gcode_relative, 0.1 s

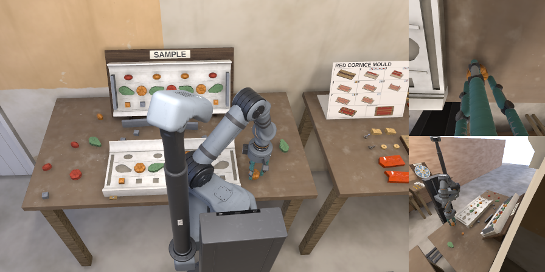R 352 -176 32, 0 0 -100, 73 -68 0, 50. Base. Camera -488 156 1314, 64 -7 -76, -9 -100 2

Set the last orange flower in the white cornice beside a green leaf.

G91 G1 X2.5 Y10.6 Z12.9 A0.0 B0.0 C-0.3 S40.2
